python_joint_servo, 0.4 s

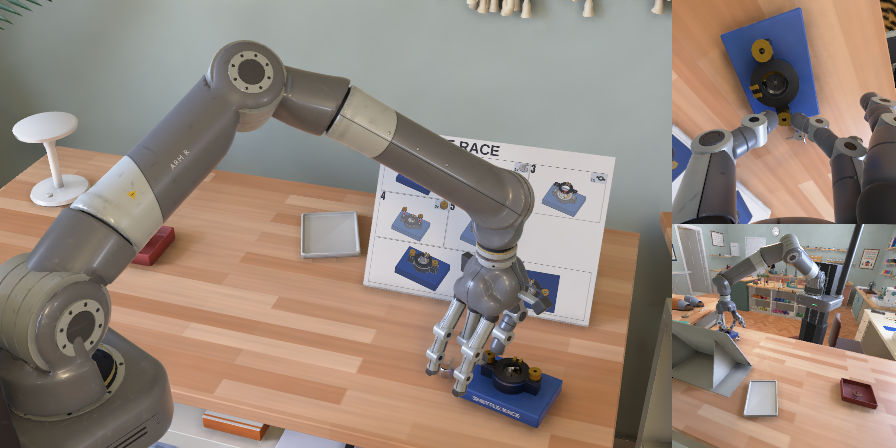R joints -8 62 -49 84 33 70 115, 643 -194 80, 0 0 -100, -99 15 0, 13, tips 0 -19 175, 30 95 176, 0 18 178, -30 94 176. Torso joints 908. Base. Camera -292 -787 1013, 60 59 -54, 69 -73 -3
arm.servo_j([-0.138, 1.078, -0.849, 1.469, 0.584, 1.221, 2.007])
arm.gripper.move(0.013)
arm.move_thumb(0.000, -0.019, 0.175)
arm.move_index(0.030, 0.095, 0.176)
arm.move_middle(0.000, 0.018, 0.178)
arm.move_ring(-0.030, 0.094, 0.176)
torso.move(0.908)
base.move(0.000, 0.000, 0.000)

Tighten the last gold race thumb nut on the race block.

arm.servo_j([-0.129, 1.080, -0.844, 1.463, 0.582, 1.229, 2.000])
arm.gripper.move(0.014)
arm.move_thumb(0.000, -0.020, 0.176)
arm.move_middle(0.000, 0.019, 0.178)
